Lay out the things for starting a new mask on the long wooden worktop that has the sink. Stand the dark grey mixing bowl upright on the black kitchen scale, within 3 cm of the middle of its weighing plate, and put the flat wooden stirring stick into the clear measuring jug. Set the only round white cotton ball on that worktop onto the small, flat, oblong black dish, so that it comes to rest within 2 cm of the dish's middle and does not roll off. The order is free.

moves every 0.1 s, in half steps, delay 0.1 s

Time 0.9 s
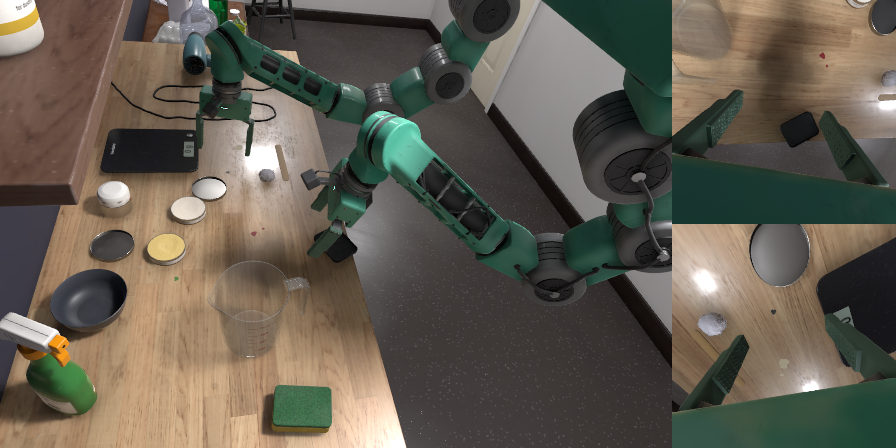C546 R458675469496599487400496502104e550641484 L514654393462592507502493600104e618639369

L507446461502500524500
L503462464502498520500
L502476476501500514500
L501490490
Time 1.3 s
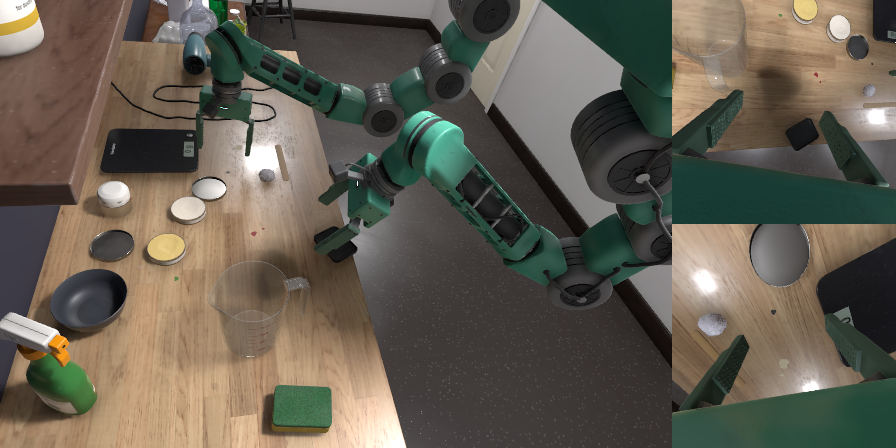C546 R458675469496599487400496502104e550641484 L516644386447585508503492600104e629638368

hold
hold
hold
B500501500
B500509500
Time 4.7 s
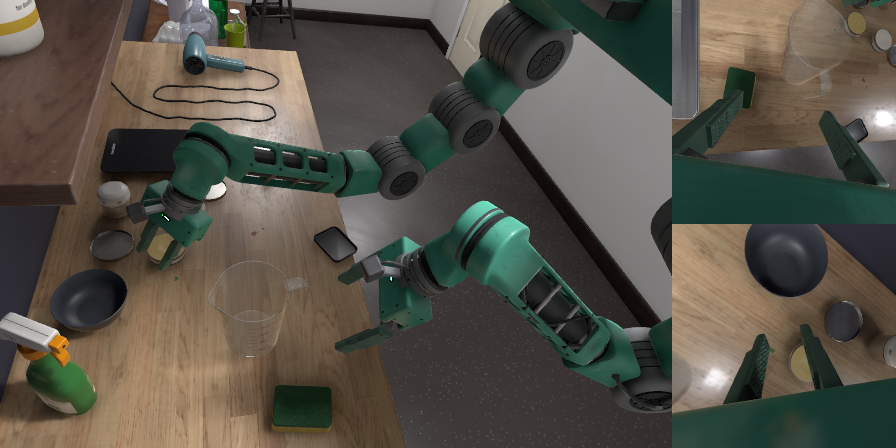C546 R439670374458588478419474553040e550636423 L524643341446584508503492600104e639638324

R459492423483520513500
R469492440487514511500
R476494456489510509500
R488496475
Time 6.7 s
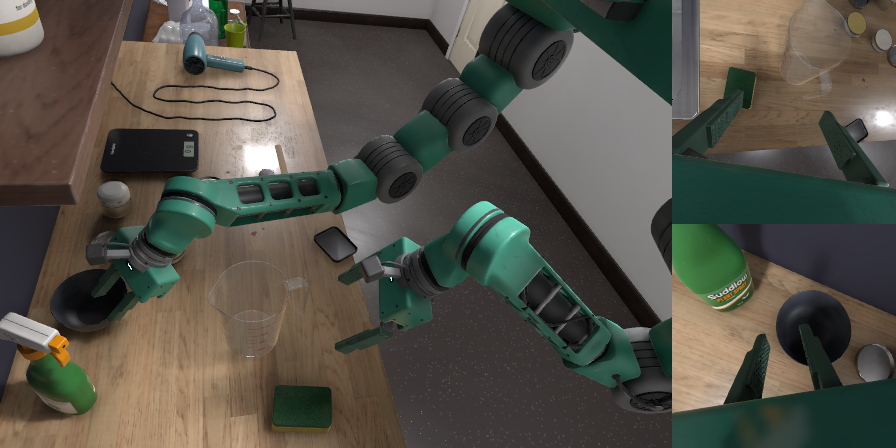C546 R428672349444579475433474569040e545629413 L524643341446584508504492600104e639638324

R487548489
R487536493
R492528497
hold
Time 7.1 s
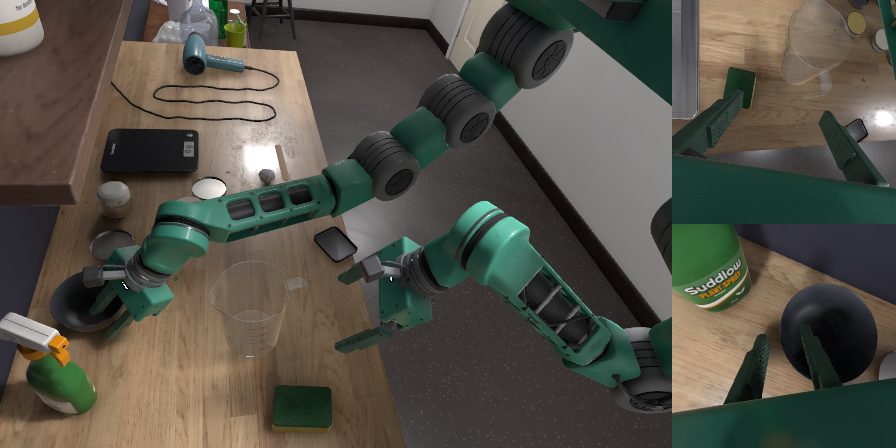C546 R426681347444579475433474569040e543626411 L524643341446584509504492600104e639638324

R500506500
R500500500
hold
hold
R500500500500500500460
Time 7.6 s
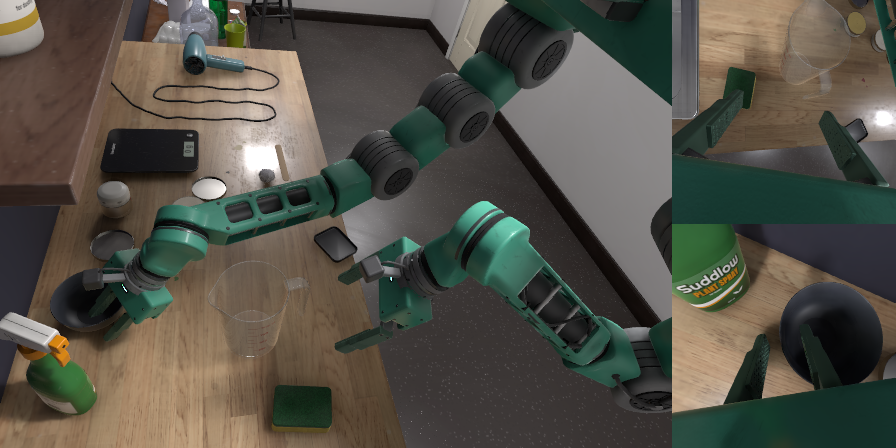C546 R425682347444579475433474569040e542625411 L524643341446584509504492600104e639638324

hold
hold
hold
hold
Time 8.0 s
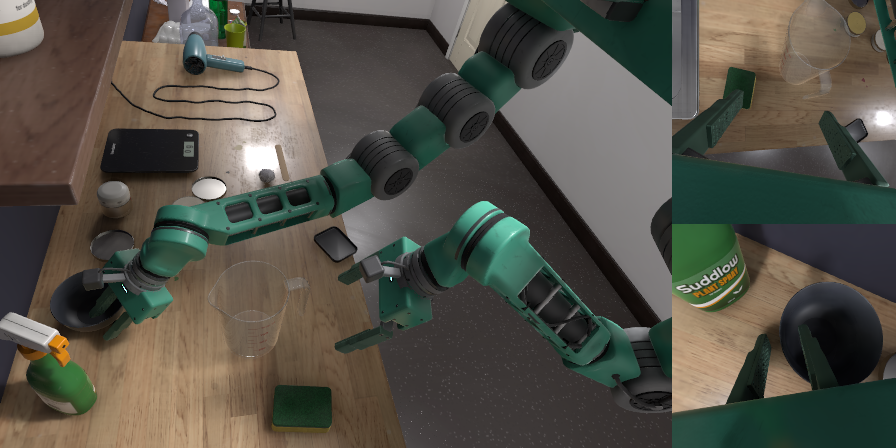C546 R425682347444579475433474569033e542625411 L524643341446584509504492600104e639638324

hold
hold
hold
hold
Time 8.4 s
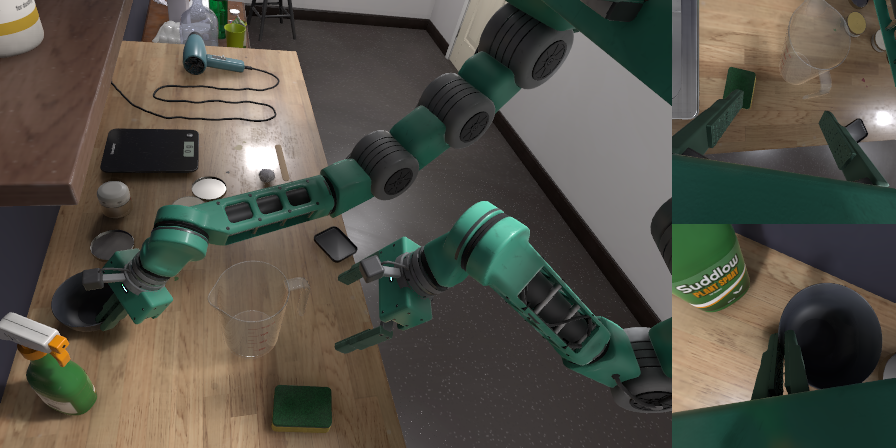C546 R425682347444579475433474569005e542625411 L524643341446584509504492600104e639638324

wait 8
R500502500
hold
hold
R502478500
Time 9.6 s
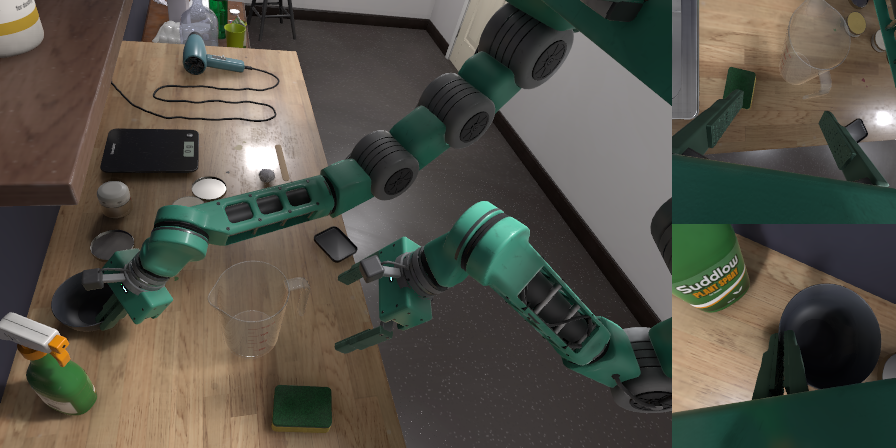C546 R425682347444579475433474569004e542625411 L524643341446584509504492600104e639638324

R500454504498502500500
R492430527500508500500
R487428555500514500500
R483434586500516500500
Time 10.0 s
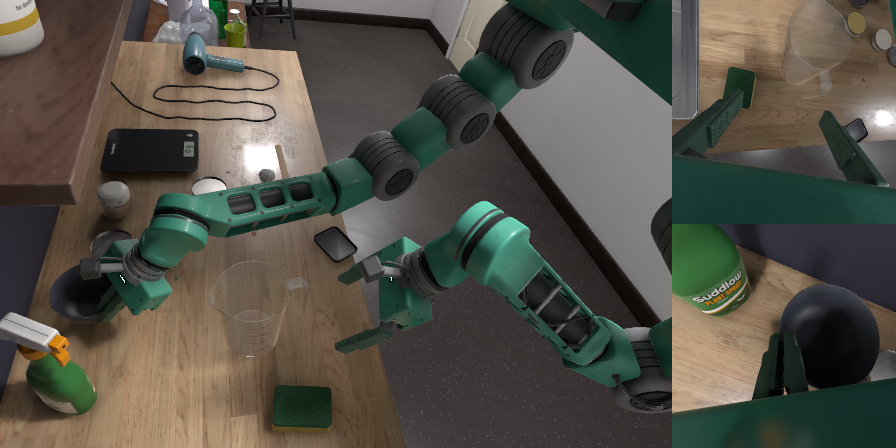C546 R425675349443579476434474571004e543626412 L524643341446584509504492600104e639638324

R483450604500516500500
R480462614500516500500
R478472618502516500500
R478482618502518500500
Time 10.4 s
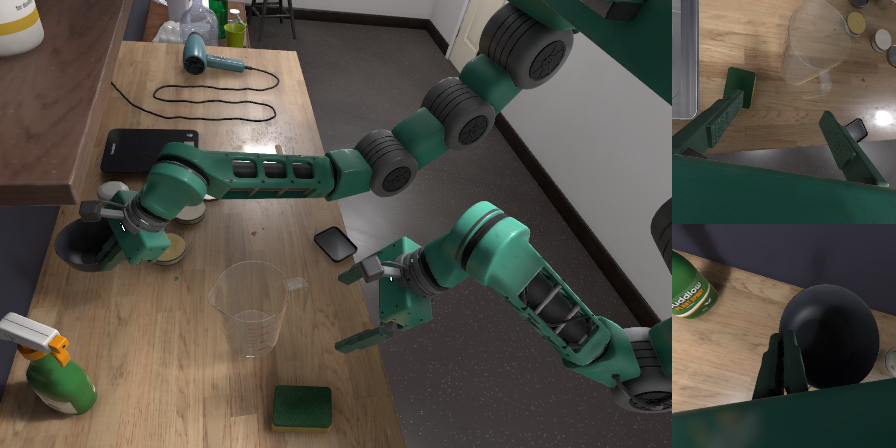C546 R422664368441579482442475578004e544630419 L524643341446584509504492600104e639638324

R480486618500518500500
R480490620500518500500
R480494620500516500500
R480498620502516500500
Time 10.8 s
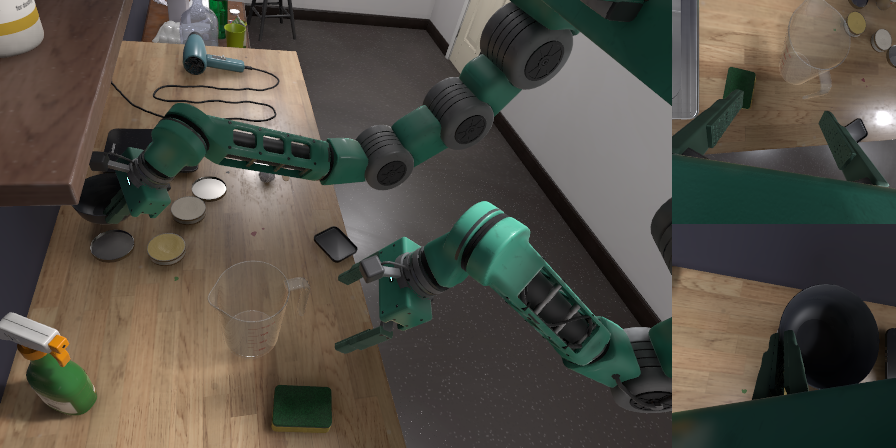C546 R418661392439579489452474584004e544632426 L524643341446584509504492600104e639638324

R480502620500518500500
R480504620500518500500
R480508620500518500500
R480514618502516500500
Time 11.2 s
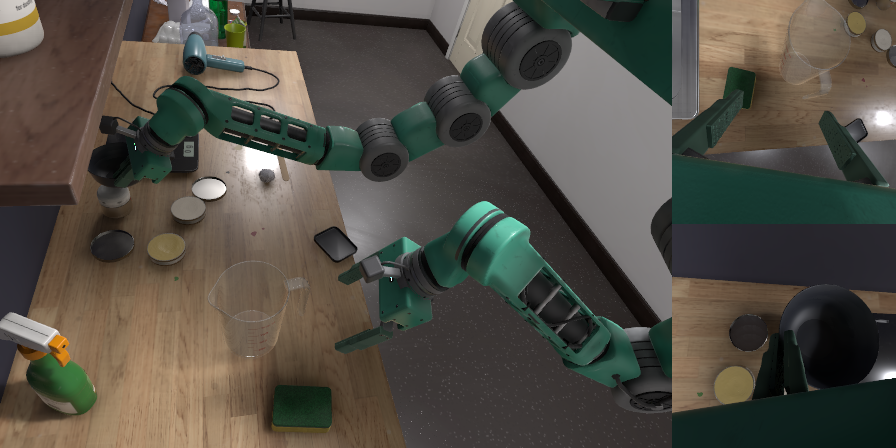C546 R414661416439579496462475589004e543633434 L524643341446584509504492600104e639638324

R480518618502516500500
R482518614502516502500
R483520610500516500500
R486522594500514500500
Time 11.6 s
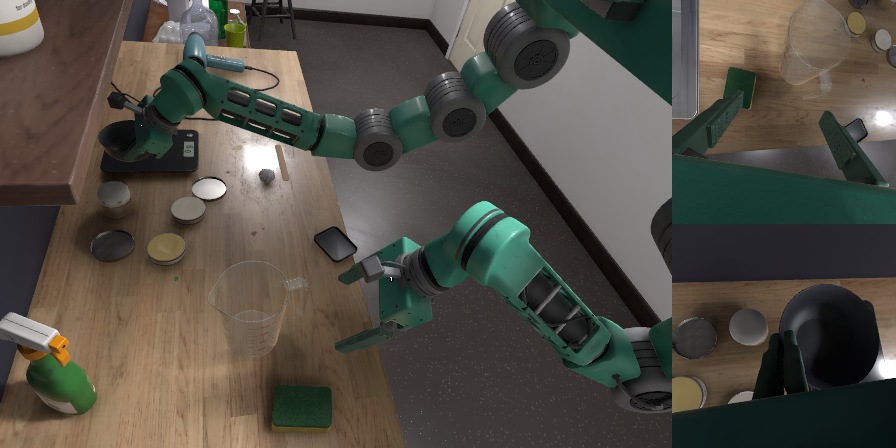C546 R410664440439579504472474593004e542632441 L524643341446584509504492600104e639638324

R487520581500512500500
R491518561500510502500
R494512545500506502500
R496508524502504500500
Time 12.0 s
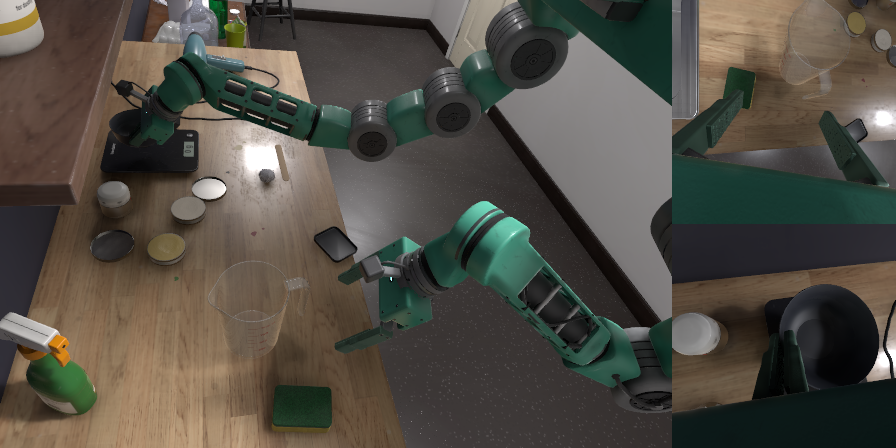C546 R407668456439579509480474595004e540630446 L524643341446584509504492600104e639638324

hold
R500500500
hold
hold
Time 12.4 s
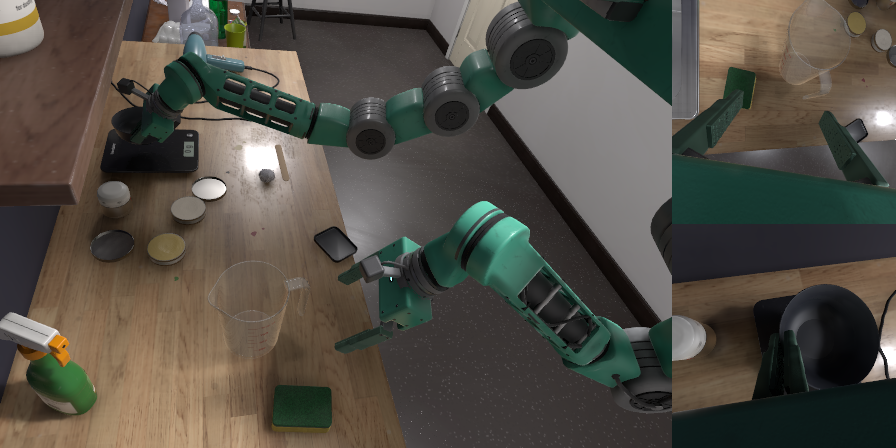C546 R407669459439579510482474595004e539630447 L524643341446584509504492600104e639638324

hold
hold
R500498500
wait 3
R500514498
R500528498
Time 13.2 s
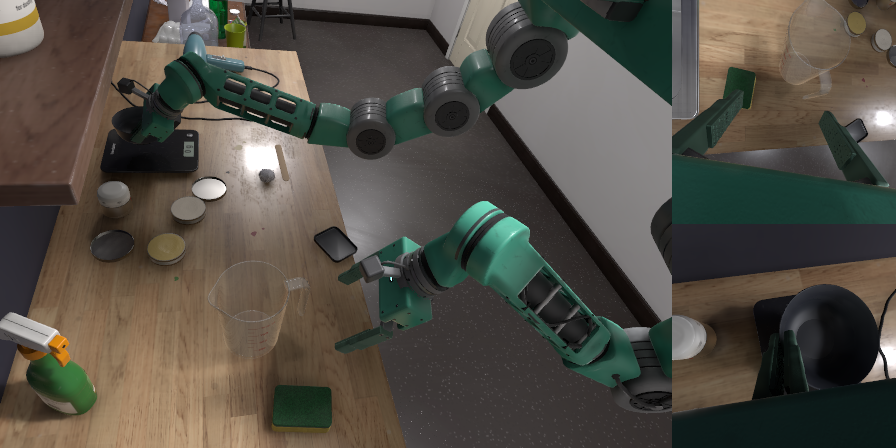C546 R407669459439579510482474595004e539630447 L524643341446584509504492600104e639638324

R502536496
R500532498
R500526498
R500520498
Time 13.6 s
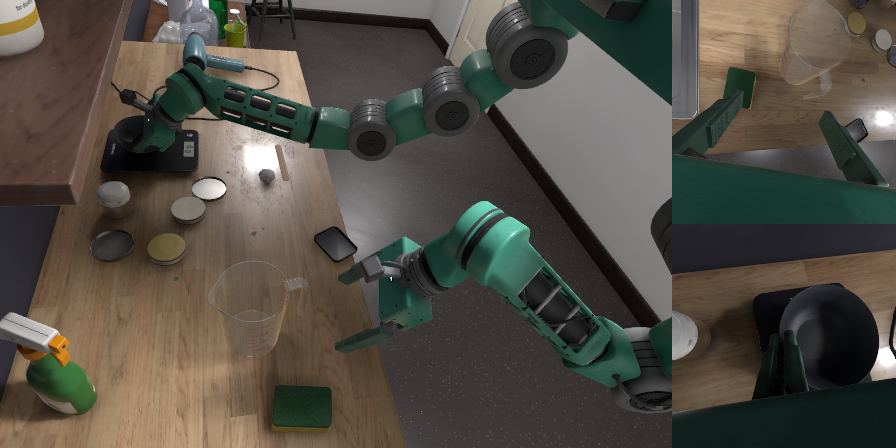C546 R407676459439579510482474595004e540631446 L524643341446584509504492600104e639638324

hold
hold
hold
hold
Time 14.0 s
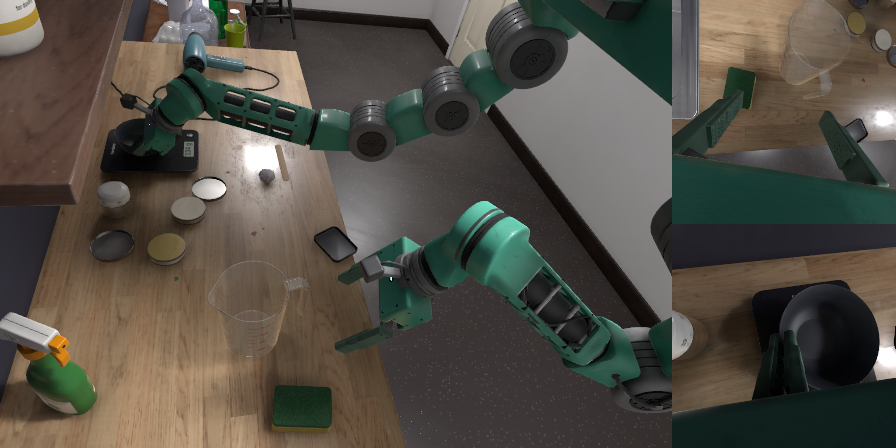C546 R407677459439579511482473595004e540631446 L524643341446584509504492600104e639638324

R500502500498500500528
hold
hold
hold
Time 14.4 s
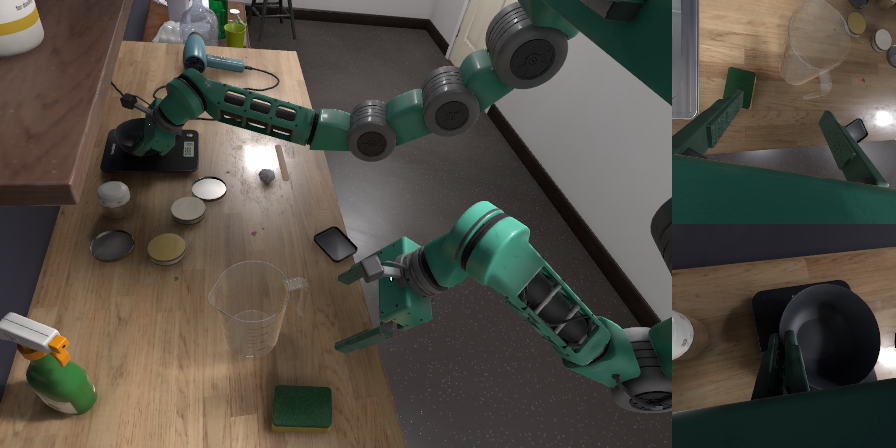C546 R407678459439579510482474595008e540631446 L524643341446584509504492600104e639638324

hold
hold
hold
hold
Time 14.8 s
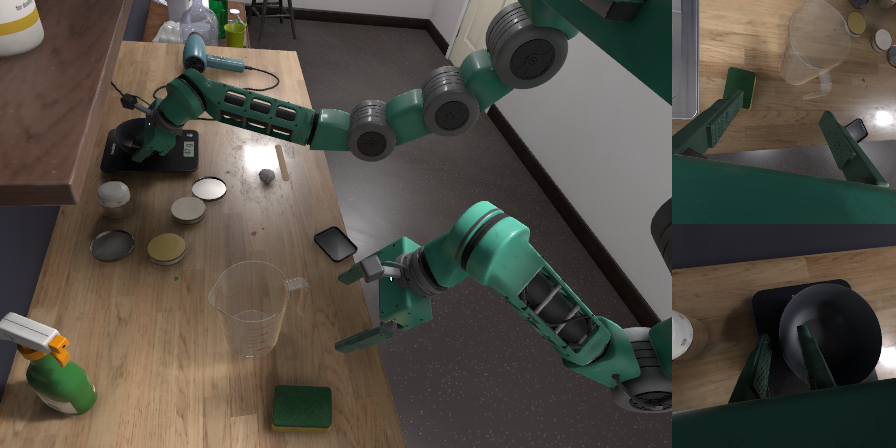C546 R407678459439579510482474595034e540631446 L524643341446584509504492600104e639638324

hold
hold
R508476499500500500520
R520454498
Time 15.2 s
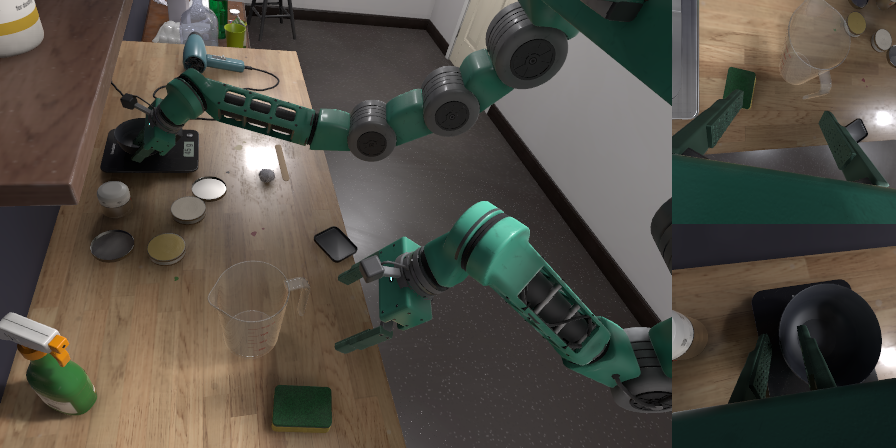C546 R407678459439579510482474595034e540631446 L524643341446584509504492600104e639638324

R542436498496506500500
R568442498492510499500
R594460500490514497500
R611484505488514497500
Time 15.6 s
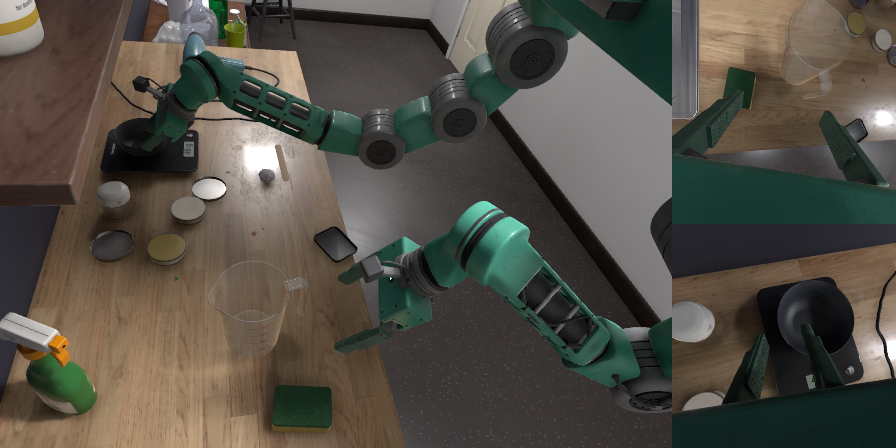C546 R417666458439579510486477596046e546635446 L524643341446584509504492600104e639638324

R621500508488516497500e592556498
R623504510488516497500e596550498
R623504508490516497500e598542496
R621504508490516497500e600532495
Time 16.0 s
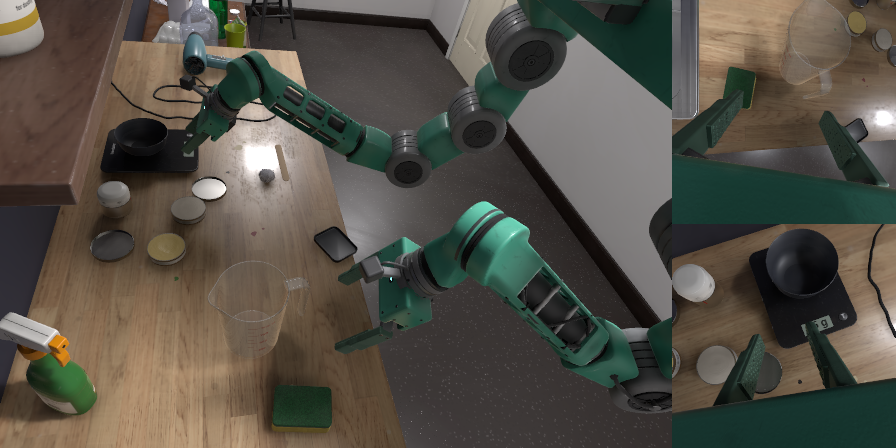C546 R441665459441580510496485599054e564646446 L524643341446584509504492600104e639639324

R621508508490516497500e602528493
R621516508488516497500e606522491
R617522508490516497500e606516491
R609528507490514497500
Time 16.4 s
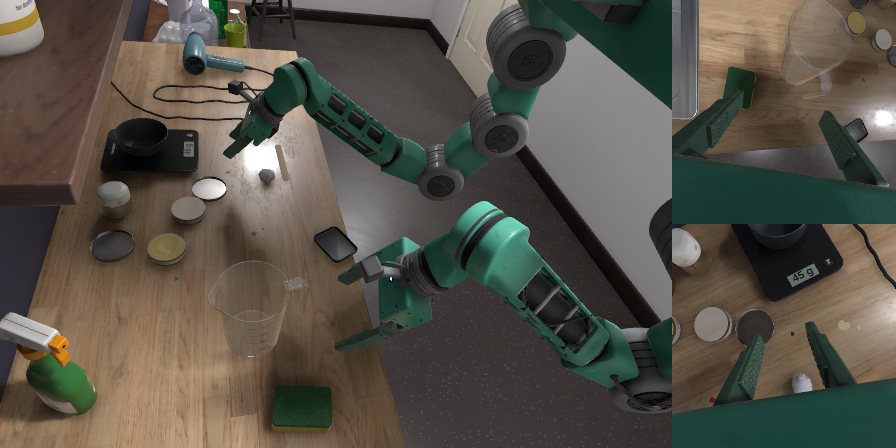C546 R465666461443582510507493600054e584652444 L524643341446584509504492600104e639639324

R595530506492512497500
R581530505492512497500
R561526505494510499500
R544520502496506498500
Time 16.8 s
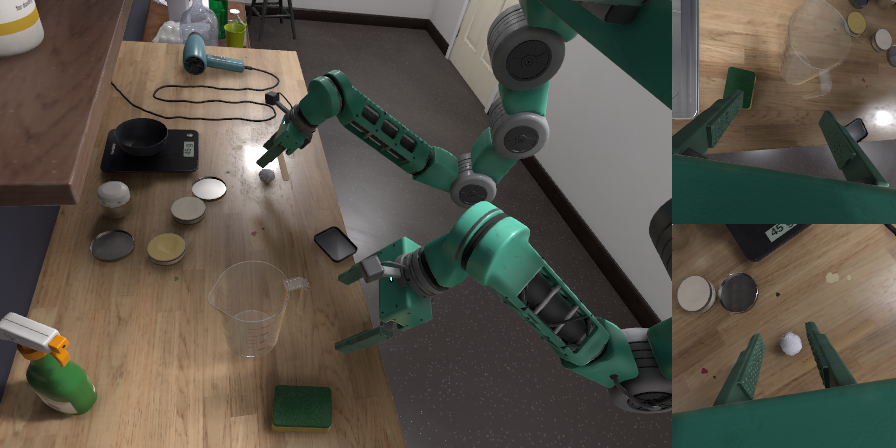C546 R481671462445583510514498599054e603652442 L524643341446584509504492600104e639639324

R524512500
R508504501
hold
hold
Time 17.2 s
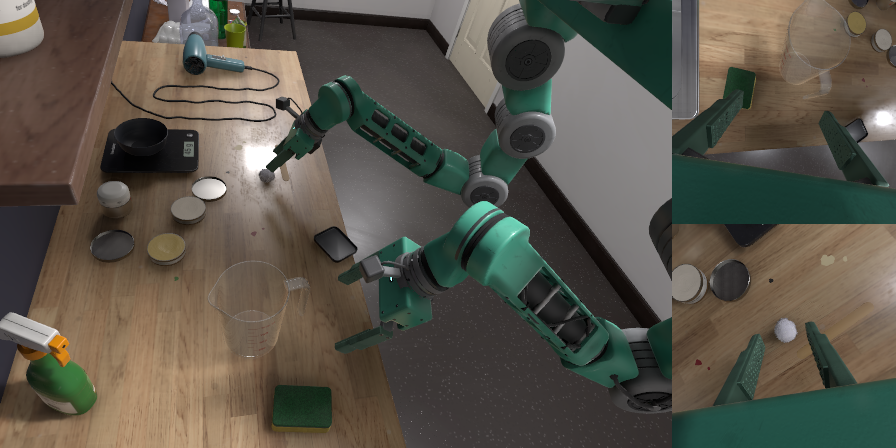C546 R487674462446584510517500599054e610652440 L524643341446584509504492600104e639639324

hold
R494520499
R488540497
R486554497
R486550499
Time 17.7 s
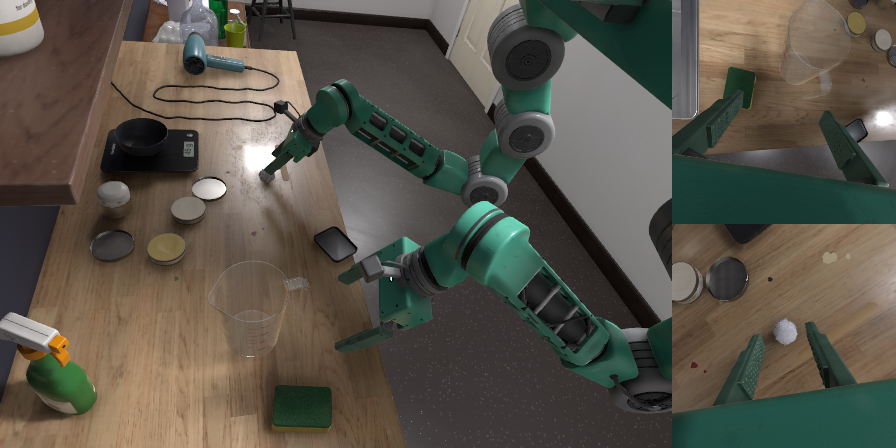C546 R486678462446584510517500599054e609652441 L524643341446584509504492600104e639639324

R488542499
R490532501
R494518501
hold
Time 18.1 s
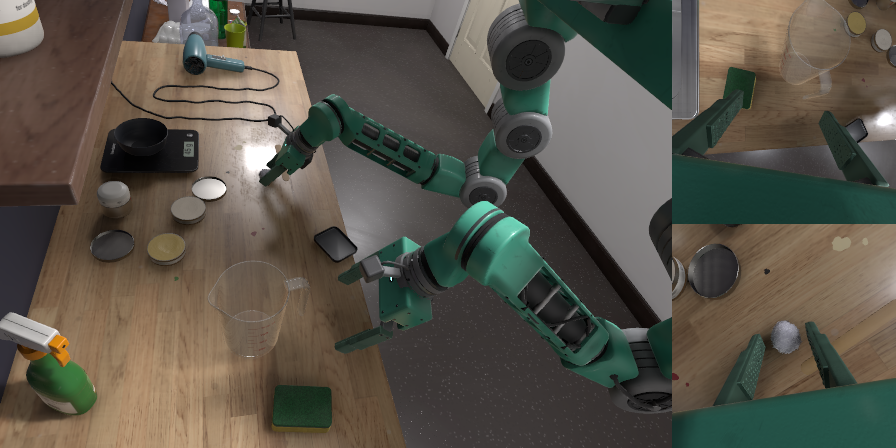C546 R483686462446584510517500599054e609653441 L524643341446584509504492600104e639639324

hold
hold
R498502500500500500466
R498504500
R498504500
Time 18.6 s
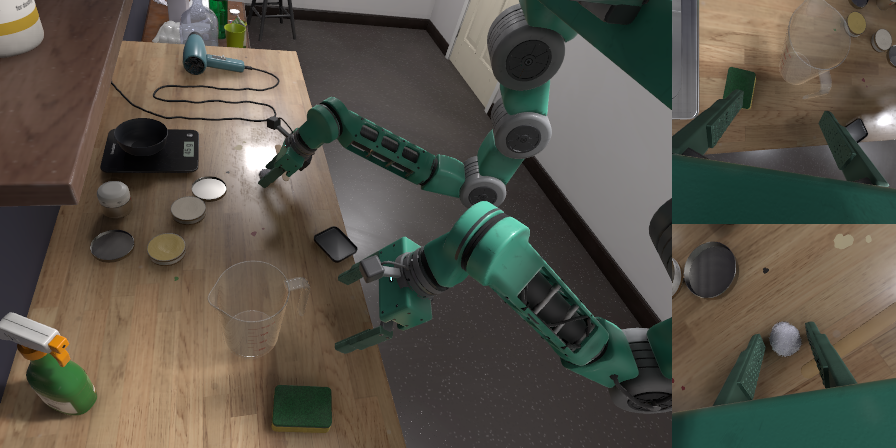C546 R483688462446584510517500599054e609653441 L524643341446584509504492600104e639639324

hold
hold
hold
hold
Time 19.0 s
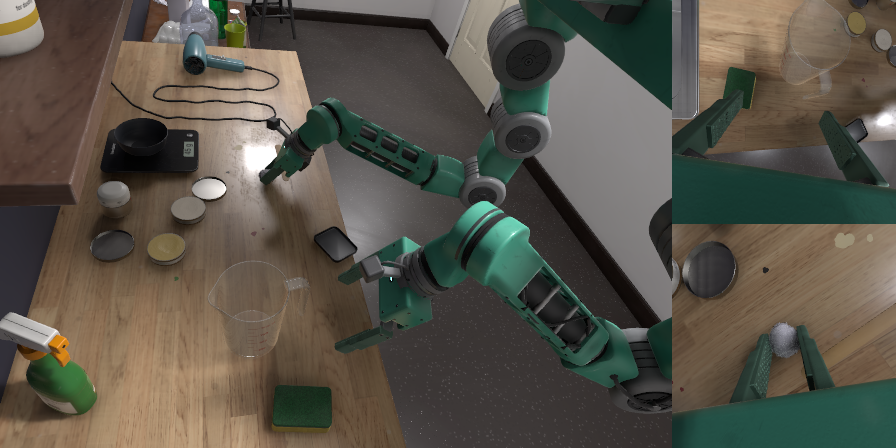C546 R483688462446584510517500599028e609653441 L524643341446584509504492600104e639639324

hold
hold
R500476500
R504454496500496500500
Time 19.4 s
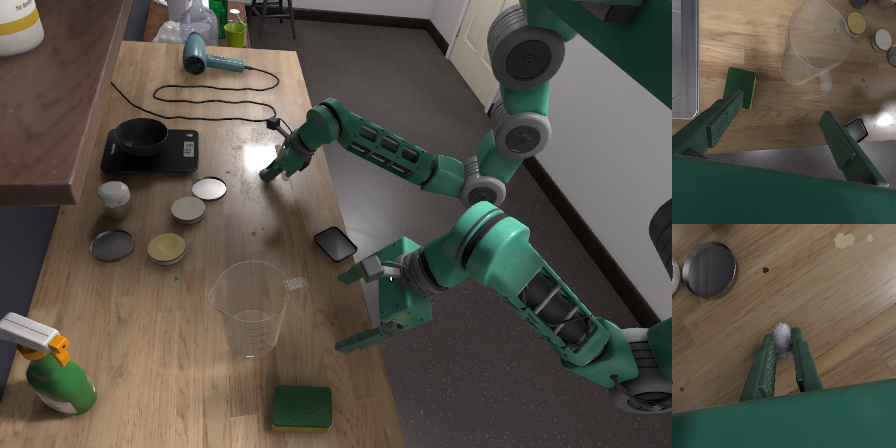C546 R483688462446584510517500599020e609653441 L524643341446584509504492600104e639639324

R520446474500488500500
R544460448500478498500
R566478424500474498500
R573490415498472498500
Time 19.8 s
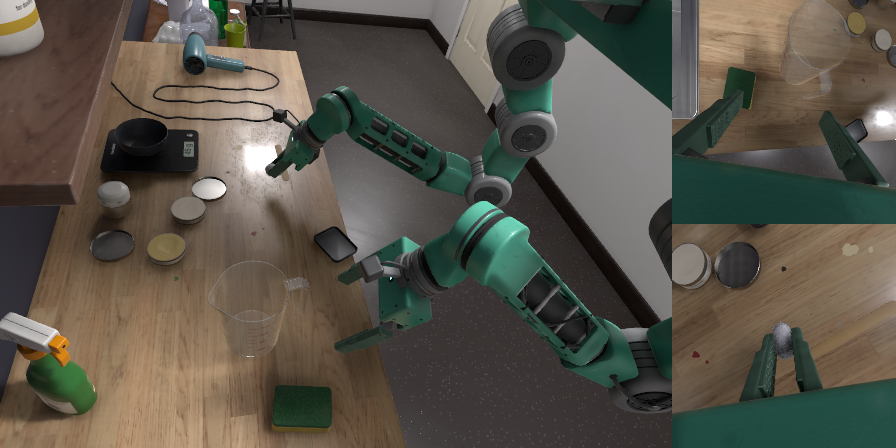C546 R488678455446584504507499600020e611652441 L524643341446584509504492600104e639639324

R577498411498470498500
R577500411500470498500
R579500409500470498500
R579500411500470500500
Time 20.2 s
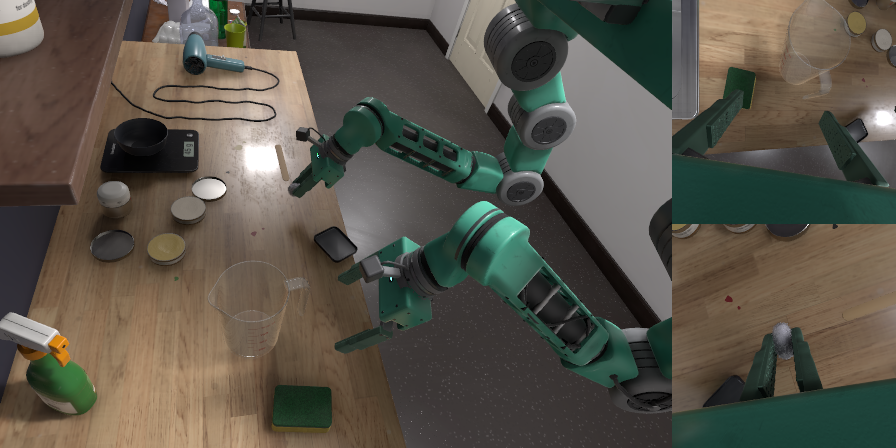C546 R504677437447584494487499599020e627647443 L524643341446584509504492600104e639639324

R577502413498472500500e567454553
R573502417498474498500e551454560
R564500428498476498500e533462561
R553500439500480498500e519476557
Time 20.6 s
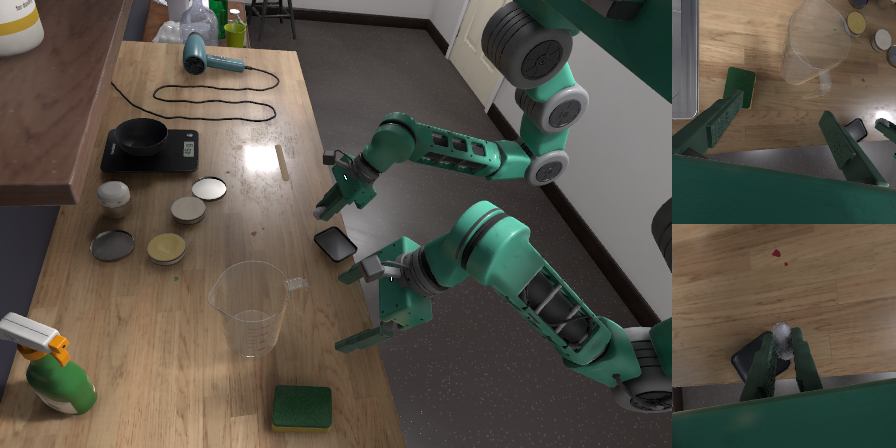C546 R519677421449585484469500595020e641639453 L524643341446584509504492600104e639638324

R540502452500484500500e508484547
R531500463500488500500e503488536
R518500480e502494518
R507500491498496498500e502498504
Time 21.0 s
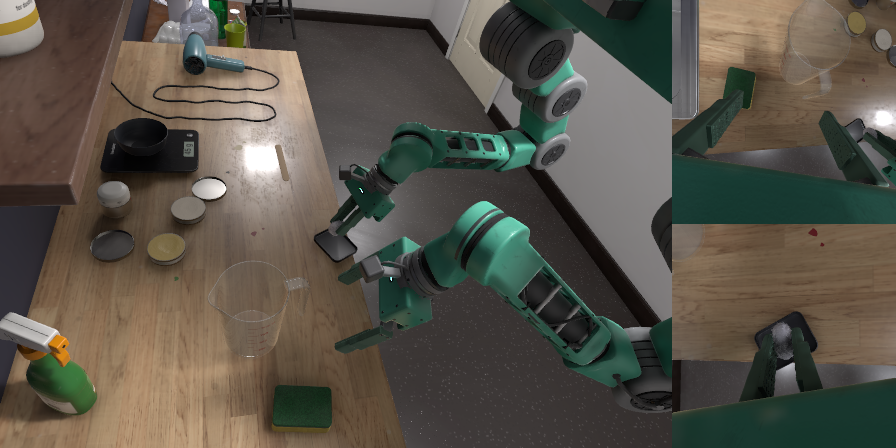C546 R526677412451585479459499591020e643635463 L524643341446584509504492600104e639638324

Re502500496
hold
R500500500500500500500
R500508500
R500522498
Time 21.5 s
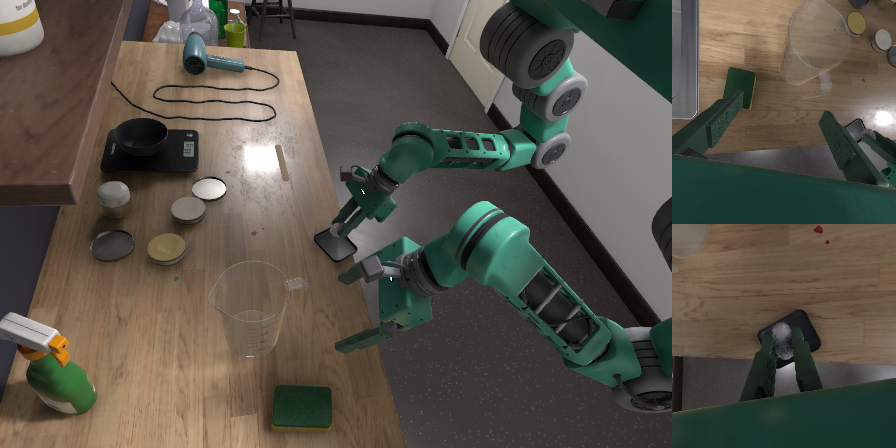C546 R527677411452585478459500591020e643634464 L524643341446584509504492600104e639638324

R502534496
R502538496
R502534496
R500526496
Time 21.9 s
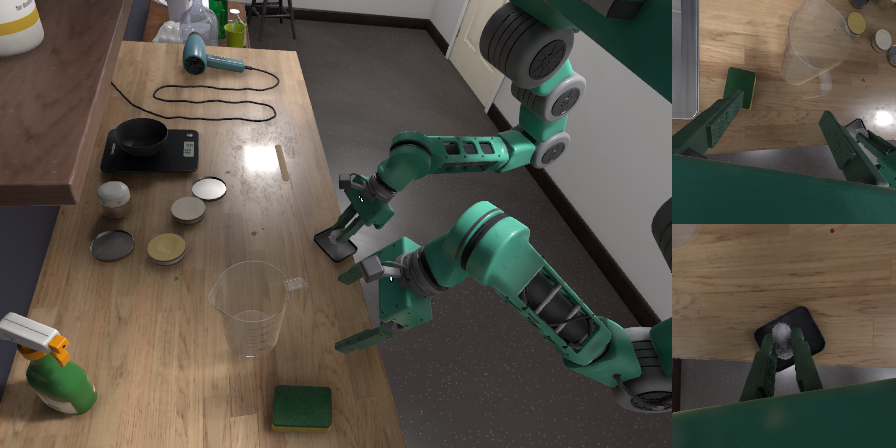C546 R527683411452585478458500591020e643634464 L524643341446584509504492600104e639638324

R500518498
hold
hold
hold
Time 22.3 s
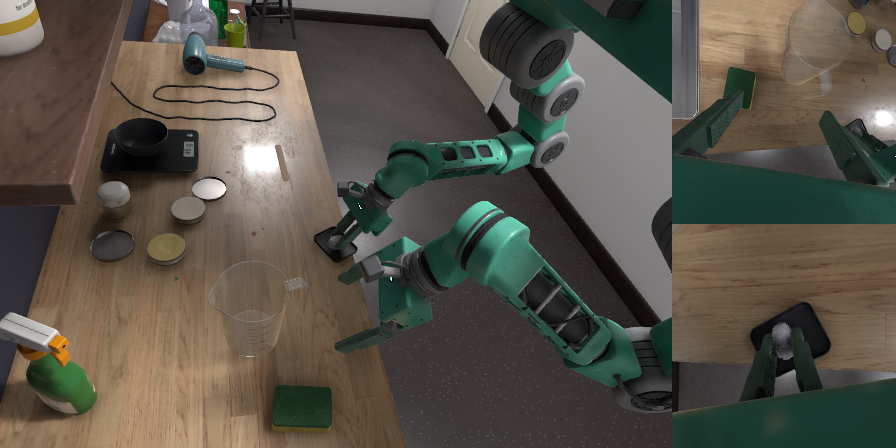C546 R527687410452585478459500591020e643635465 L524643341446584509504492600104e639638324

R502496500500500500521
R504494502
hold
hold
